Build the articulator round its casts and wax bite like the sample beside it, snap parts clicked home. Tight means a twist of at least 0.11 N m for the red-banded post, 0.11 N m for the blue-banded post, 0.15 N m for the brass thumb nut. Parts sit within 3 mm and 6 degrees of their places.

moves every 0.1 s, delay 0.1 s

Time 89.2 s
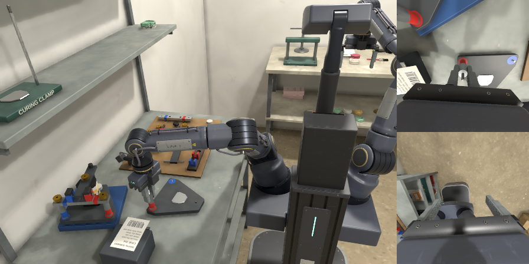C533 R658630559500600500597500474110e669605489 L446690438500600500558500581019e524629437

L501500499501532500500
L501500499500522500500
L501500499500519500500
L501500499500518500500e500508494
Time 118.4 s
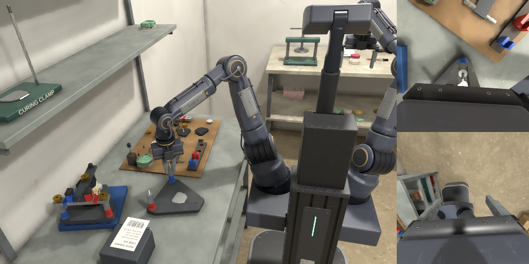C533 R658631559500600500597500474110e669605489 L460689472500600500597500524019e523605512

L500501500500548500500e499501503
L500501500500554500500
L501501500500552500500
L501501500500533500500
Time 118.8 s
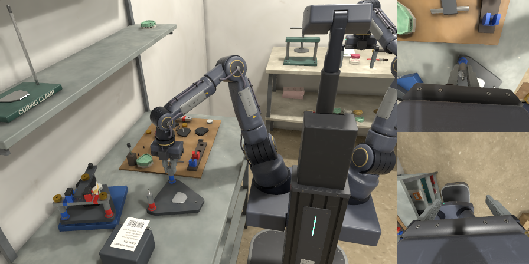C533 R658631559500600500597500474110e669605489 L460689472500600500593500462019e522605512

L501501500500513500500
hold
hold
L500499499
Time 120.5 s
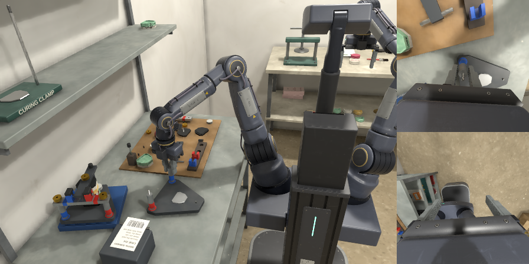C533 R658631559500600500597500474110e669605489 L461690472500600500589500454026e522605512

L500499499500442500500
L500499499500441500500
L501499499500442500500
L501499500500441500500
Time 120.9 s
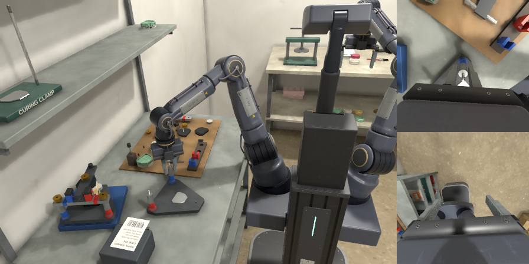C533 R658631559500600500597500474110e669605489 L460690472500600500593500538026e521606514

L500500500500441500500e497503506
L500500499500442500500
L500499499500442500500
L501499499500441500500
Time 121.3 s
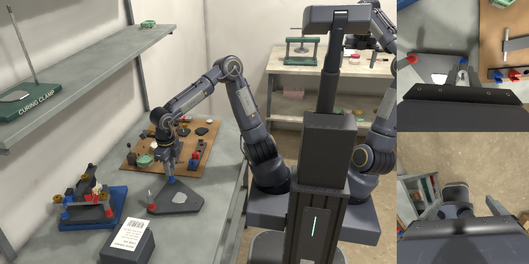C533 R658631559500600500597500474110e669605489 L460689472500600500530500595026e520608517

L501499500500441500500
L500500499500441500500
L500500499500442500500
L500500499500441501500
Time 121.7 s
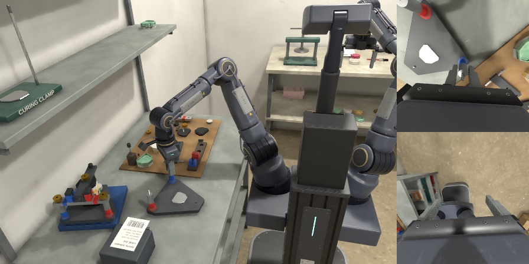C533 R658631559500600500597500474110e669605489 L460689472501600500446500584026e515612525

L501499500500442500500e481523524
L501499499500442500500
L500500499500442500500
L501500499500442500500e480526516
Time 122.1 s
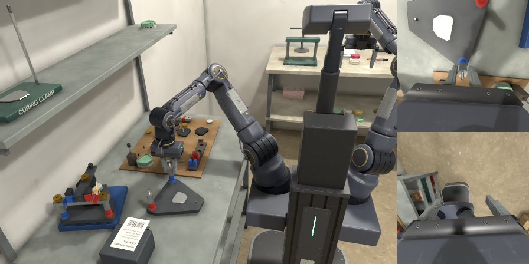C533 R658631559500600500597500474110e669605489 L460689472500600500401500512026e507622534

L501499499500441500500
L500499499500442501500e481527512
L500500499500441501500
L501500499500442500500e482527507
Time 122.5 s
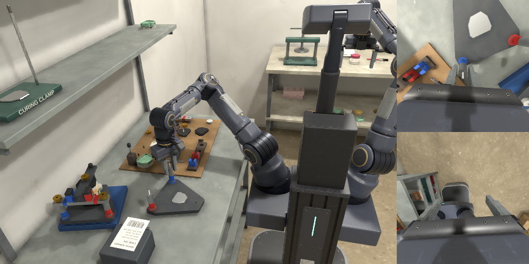C533 R658631559500600500597500474110e669605489 L460689472500600500427500431026e498633540

L501499499501442500500e488517503
L500499499501462500500e498502500
L501499499500485500500
hold
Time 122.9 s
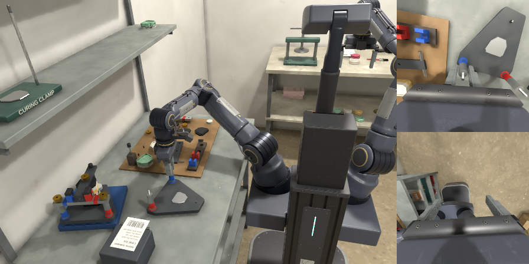C533 R658631559500600500597500474110e669605489 L460689472500600500486500401026e494640542

hold
L501500499500501500487
hold
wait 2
L500499499
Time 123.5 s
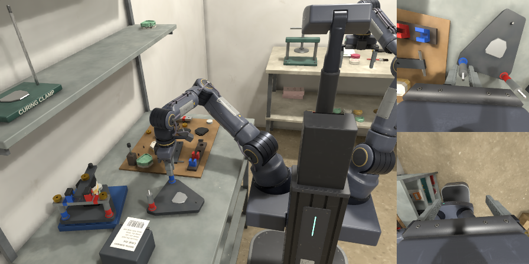C533 R658631559500600500597500474110e669605489 L461690472500600500486500401026e494640542

hold
L500499499500501500500
L500499499500519500492
L500499499501542500500
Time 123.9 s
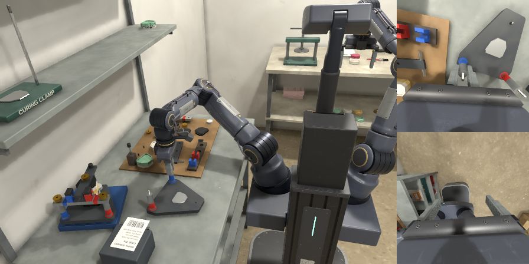C533 R658631559500600500597500474110e669605489 L461690472500600500483500401019e494640542

L500499499501555500500e517474492
L500499500500557500500
L500499500501559500500
L500499500501557500500e519474484
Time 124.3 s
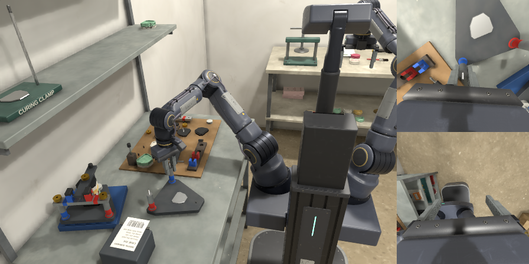C533 R658631559500600500597500474110e669605489 L460690472500600499418500443019e501630539

L500499500501558500500
L501499500501559500500
L501499500501558500500e519476478
L501499500501556500500
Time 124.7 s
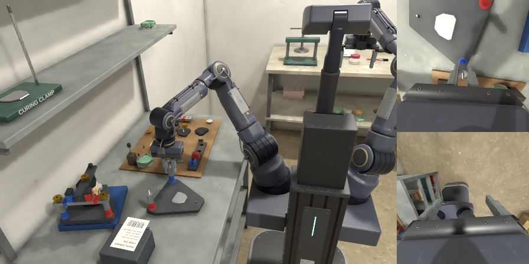C533 R658631559500600500597500474110e669605489 L460690472500600500403500526019e510619532

L501499500501545500500
L501499500501531500500
L501499500500522500500
L501499500500519500500
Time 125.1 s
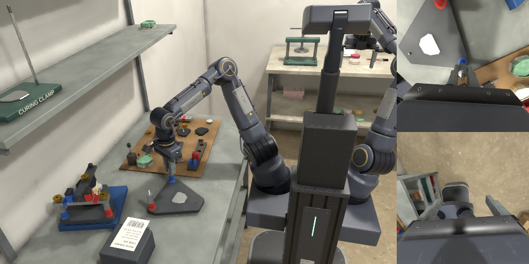C533 R658631559500600500597500474110e669605489 L460690472500600500435500576019e515612525

L501499499501519499500
L501499499501519499500
L501499499500531500500
L501499500500547500500
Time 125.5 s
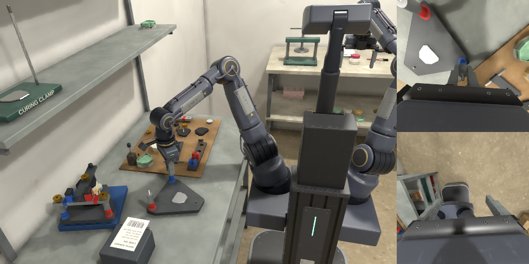C533 R658631559500600500597500474110e669605489 L460690472500600500461500592019e518610521

L501499500500555500500
L501499499500557500500
L501499499500557500500
L501499499500557500500
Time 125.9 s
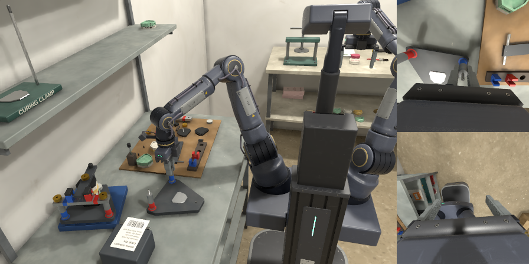C533 R658631559500600500597500474110e669605489 L460690472500600500540500592019e521607516

L501499499500558500500
L501499499500558500500
L501499499500558500500
L500499499500557500500
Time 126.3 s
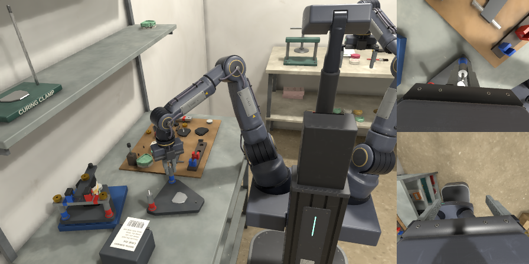C533 R658631559500600500597500474110e669605489 L460690472500600500596500529019e522606513

L500499499500539500500
L500499499500515500500
hold
hold
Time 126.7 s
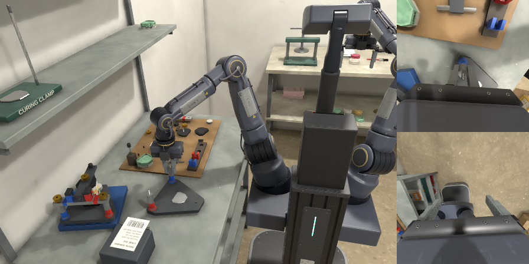C533 R658631559500600500597500474110e669605489 L460690472500600500599500484019e522605512

L500499499500500500510
L500499499500500500507
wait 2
L501500500500491500500
L501500500500470500500
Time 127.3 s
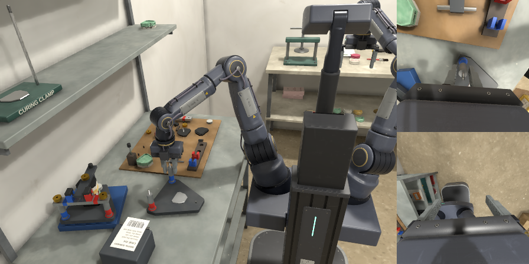C533 R658631559500600500597500474110e669605489 L460690472500600500599500484026e522605512

L501500499500452500500
L501499499500445500500
L500499500500444500500
L500500500500445500500e498501502
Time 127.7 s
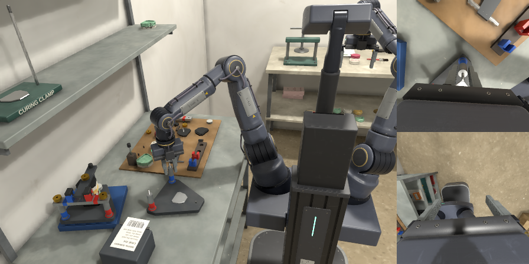C533 R658631559500600500597500474110e669605489 L461690472500600500590500543026e522606514

L501500499500444500500
L501500499500444500500
L500499499500443500500
L500499499501445500500
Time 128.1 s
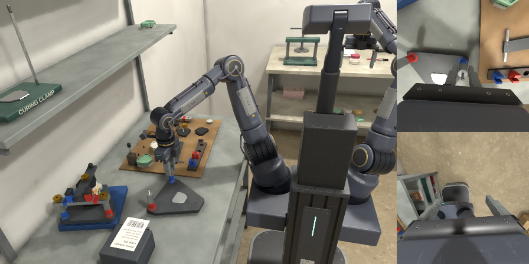C533 R658631559500600500597500474110e669605489 L461690472500600500529500596026e520607516

L501499499500444500500
L500500499500445500500
L500500500500444500500
L500499499500444500500
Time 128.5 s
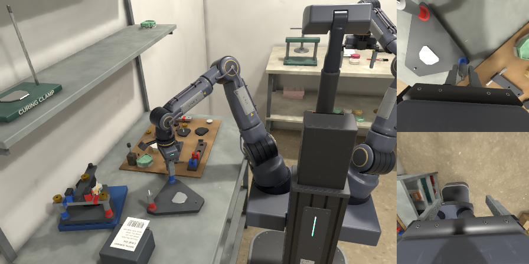C533 R658631559500600500597500474110e669605489 L461690472500600500449500586026e517610522

L501499500500444500500
L501500499500445500500
L500500499500445501500
L500499499500445501500
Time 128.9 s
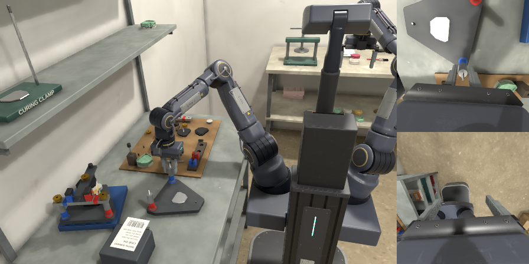C533 R658631559500600500597500474110e669605489 L461690472501600500402501520026e510617531

L501499499500446500500e481525517
L501500499500445500500
L500500499500445500500
L500499499501444500500e481526511
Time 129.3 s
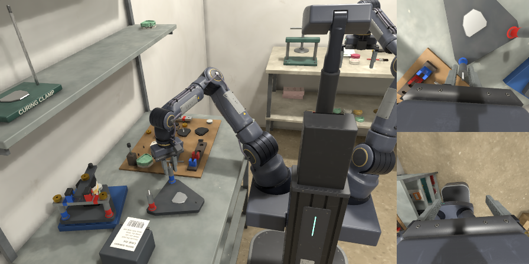C533 R658631559500600500597500474110e669605489 L460690472500600500419500442026e502628538

L501499499500444500500
L501500499500445500500
L501500499500445500500e489517504
L501499499500445500500e492512502
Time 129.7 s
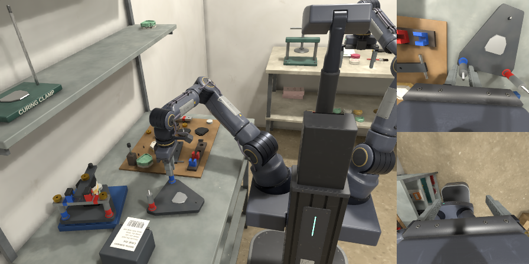C533 R658631559500600500597500474110e669605489 L460690472500600500488500401026e495639542

L500499499500453500500
L500499499500474500500
hold
hold
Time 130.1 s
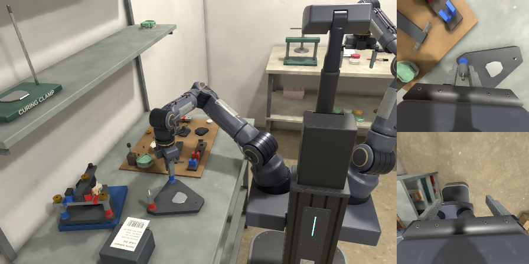C533 R658631559500600500597500474110e669605489 L460690472501600500550500413026e491644542

L501500499500500501487
hold
hold
hold
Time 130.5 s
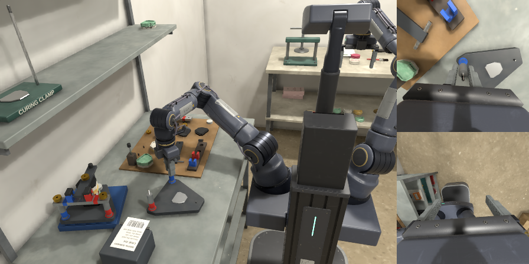C533 R658631559500600500597500474110e669605489 L460690472500600500550500414025e492644543

L500499499500502500500
L500499499500520500500
L500499499500542500492
L500499499500554500500e515476494
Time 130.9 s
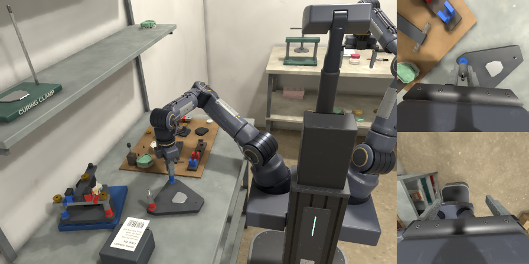C533 R658631559500600500597500474110e669605489 L461690472500600500540500408019e493642542

L500499499500557500500
L500499499500558500500
L500499499500558500500e518474488
L500499500500557500500
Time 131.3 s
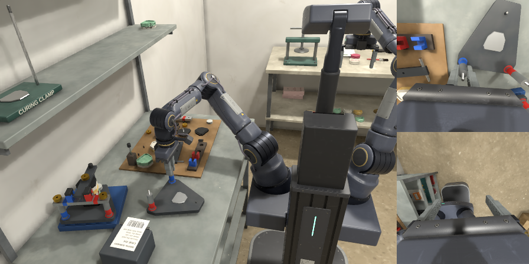C533 R658631559500600500597500474110e669605489 L461690472500600500459500409019e500630539

L500499500500557500500
L500499500500557500500e518476482
L500499500500558500500
L500499500500558500500
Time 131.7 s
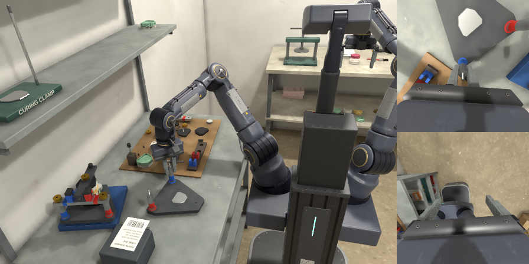C533 R658631559500600500597500474110e669605489 L460690472500600500404500470019e508620533

L501499500500557500500
L501499500501558500500
L501499500501556500500
L501499500500558500500
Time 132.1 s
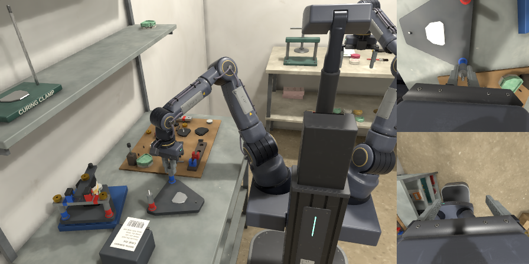C533 R658631559500600500597500474110e669605489 L460690472500600500415500553019e516611523

L501499500500557499500
L501499499500557499500
L501499499500557500500
L501499499500557500500
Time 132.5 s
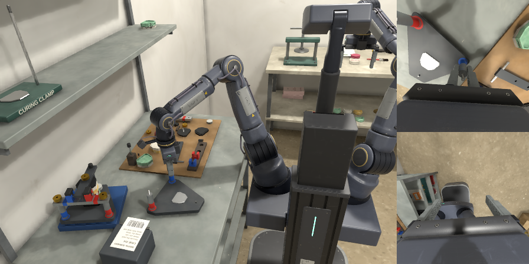C533 R658631559500600500597500474110e669605489 L460690472500600500485500599019e520607516

L501499499500557500500
L501499499500557500500
L501499499500558500500
L501499499500556500500
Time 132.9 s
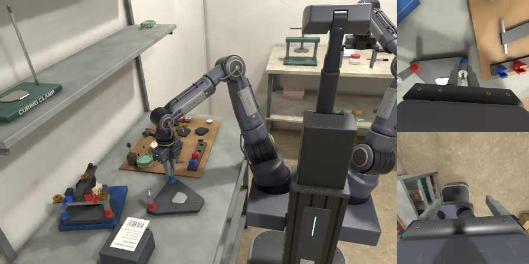C533 R658631559500600500597500474110e669605489 L460690472500600500565500576019e522606513

L501499499500558500500
L501499499500557500500
L500499499500557500500
L500499499500558500500
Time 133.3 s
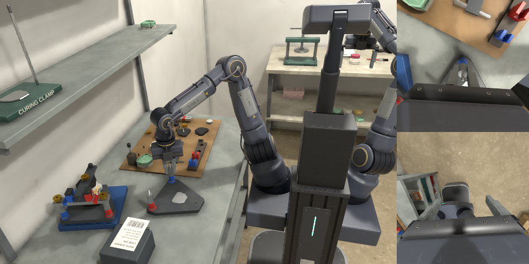C533 R658631559500600500597500474110e669605489 L460690472500600500600500502019e522605512

L500499499500556500500
L500499499500537500500
L500499499500516500500
hold
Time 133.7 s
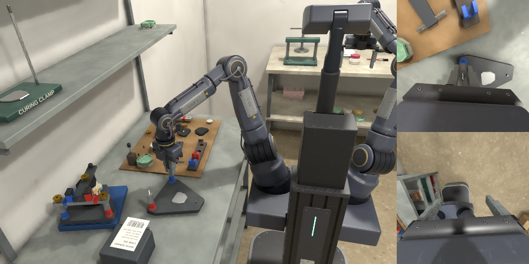C533 R658631559500600500597500474110e669605489 L461690472500600500574500433019e523605511

hold
L500499499500500500510
L500499499500500500507
hold
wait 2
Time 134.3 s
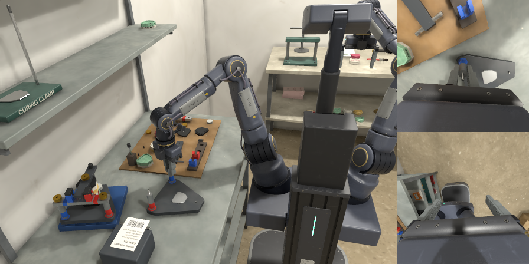C533 R658631559500600500597500474110e669605489 L461690472500600500572500431019e523605511

hold
L501500500500498500500
L501500500500481500500
L501500499500459500500
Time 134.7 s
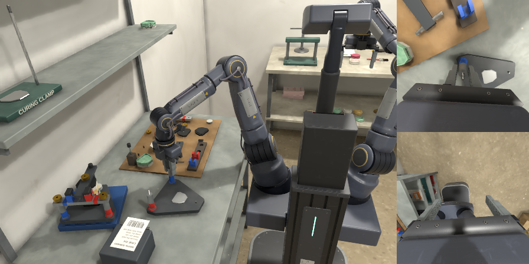C533 R658631559500600500597500474110e669605489 L460690472500600500573500432026e523605511

L500500499500447500500
L500499499500444500500
L500499500500443500500
L501499500500444500500
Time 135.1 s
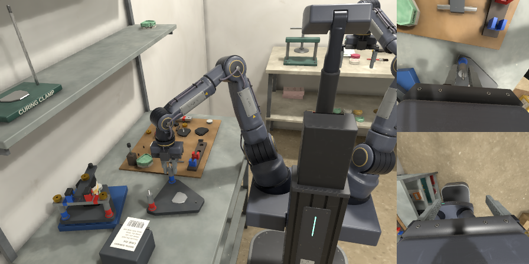C533 R658631559500600500597500474110e669605489 L460690472500600500600500495026e522605512

L501500499500443500500
L500500499500444500500
L500500499500444500500
L501499499500445500500
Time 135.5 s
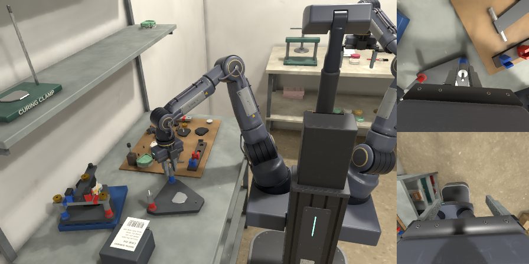C533 R658631559500600500597500474110e669605489 L460690472500600500570500572026e521606515

L501499500500445500500
L500499500500444500500
L500500499500443500500
L500500499501443500500
